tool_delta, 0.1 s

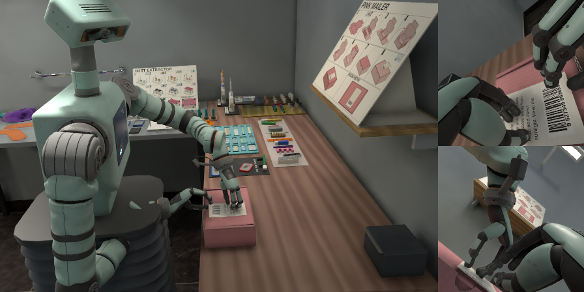R -70 589 925, 85 49 17, 50 -87 0, 13, tips 13 27 104, 17 52 105, 3 52 105. L 4 610 949, -1 100 2, -54 -2 84, 19, tips 13 -23 104, 18 -54 105, 3 -56 104. Base. Camera 688, -2 40 92, 100 6 0

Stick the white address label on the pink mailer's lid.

R492508507520490501498t500502500i500499500m500500500 L499501509498501500507t500500500i501490503m500495504 B500500500
